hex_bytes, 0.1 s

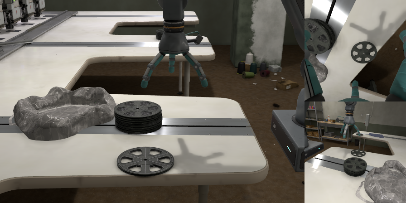R 60 345 1122, 0 100 1, 1 1 -100, 142, tips 0 -99 136, 85 49 136, -85 49 136. Camera 552, 0 34 94, 100 1 0

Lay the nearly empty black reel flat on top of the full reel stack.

76F8B78A58047FD7EF000800800800800800800800800800
